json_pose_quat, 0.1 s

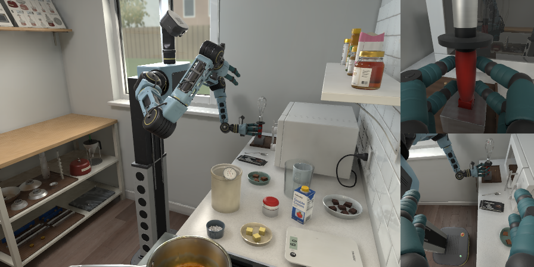R 365 -106 500, -11 87 -48, 99 6 -12, 112, tips 19 -66 131, 19 66 131, -19 66 131, -19 -66 131. L 440 445 99, 98 21 0, 21 -98 0, 19, tips 19 16 130, 19 -19 130, -19 -18 131, -19 16 131. Base. Camera 738 -1211 650, -37 87 -33, 92 39 -1
{"right": {"position": [0.365, -0.106, 0.500], "rotation": [0.404, -0.611, -0.607, -0.308], "gripper": 0.112, "thumb": [0.019, -0.066, 0.131], "index": [0.019, 0.066, 0.131], "middle": [-0.019, 0.066, 0.131], "ring": [-0.019, -0.066, 0.131]}, "left": {"position": [0.440, 0.445, 0.099], "rotation": [0.074, -0.704, -0.074, -0.702], "gripper": 0.019, "thumb": [0.019, 0.016, 0.130], "index": [0.019, -0.019, 0.130], "middle": [-0.019, -0.018, 0.131], "ring": [-0.019, 0.016, 0.131]}, "base": [0.000, 0.000, 0.000]}

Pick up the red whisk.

{"right": {"position": [0.365, -0.106, 0.501], "rotation": [0.404, -0.611, -0.607, -0.309]}, "left": {"position": [0.439, 0.446, 0.134], "rotation": [0.074, -0.703, -0.074, -0.703], "gripper": 0.004, "thumb": [0.019, -0.013, 0.114], "index": [0.019, 0.022, 0.103], "middle": [-0.019, 0.025, 0.101], "ring": [-0.019, -0.025, 0.101]}}
